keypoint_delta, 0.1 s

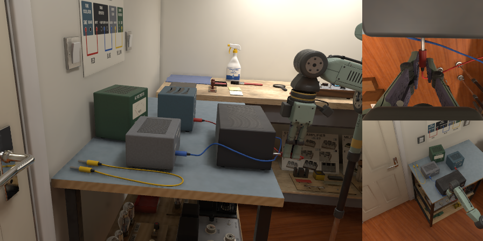R 321 332 781, -5 100 1, 8 0 100, 13. Base. Camera 386, 1 31 95, 100 -4 0

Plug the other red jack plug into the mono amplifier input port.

R495500500501500513499500488
